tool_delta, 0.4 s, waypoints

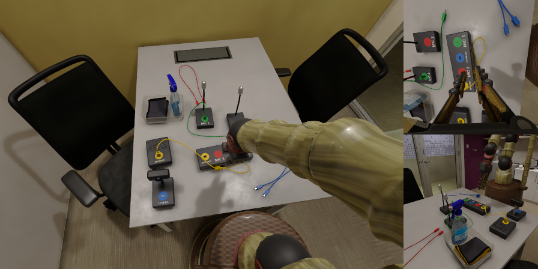R 117 686 330, 2 97 25, 13 24 -96, 22. Base. Head 3 58. Camera 852, 0 85 53, 100 0 0

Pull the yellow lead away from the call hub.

R535524550472502551500 B500500500 E499500
